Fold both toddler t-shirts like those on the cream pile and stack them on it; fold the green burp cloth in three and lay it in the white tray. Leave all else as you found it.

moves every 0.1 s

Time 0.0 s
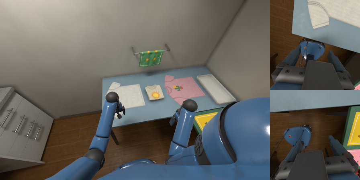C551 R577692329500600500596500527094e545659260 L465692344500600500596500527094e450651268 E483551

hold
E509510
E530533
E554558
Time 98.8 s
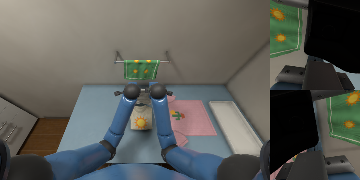C552 R526646364502577564502436577007e543655270 L496646364501577564498564423007e462652275 E500552

R499513489 L500513489
R499513486 L499513487
R500511486501499500500 L499512486
R500509486 L500510486
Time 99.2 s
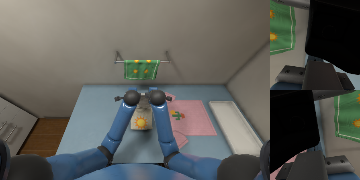C552 R526651359501576564502435576007e545657262 L496651359502576564499564424007e459655269 E500552

R500508485501500500500 L500508486501500500500
R500507485 L500507485
R500506484 L500507484
R500507484501500500500 L500506484501500500500
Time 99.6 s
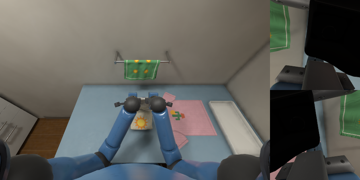C552 R526655352501576565501435576007e548658254 L496655352502576565498565424007e455657263 E500552

R500507484 L500507484
R500508485 L500507484501500500500
R500508485 L499508485
R500508485501500500500 L500508485
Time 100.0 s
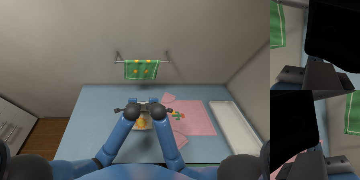C552 R526658345501575566502434575007e551659246 L496658345502575566499566425007e451658256 E500552

R500508486 L500508485501500500500
R500508485 L500508486
R500508486501500500500 L500509486
R500509487 L500509486
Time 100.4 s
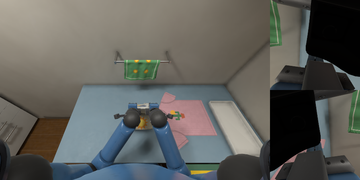C552 R526662339501574567502433574007e555658238 L496662339501575566499566425007e447659251 E500552

R500510487 L500510487501500500500
R500511487 L499511488
R500511488501500500500 L500511488501500500500
R500512488 L500511488
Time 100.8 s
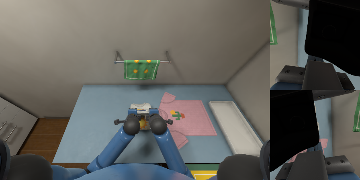C552 R525667333501574567501433574007e560657230 L496667333502574567499567426007e442659246 E500552

R500512488501500500500 L500512488
R500512489 L500512489501500500500
R500511491 L500512491
R500510493 L499510493
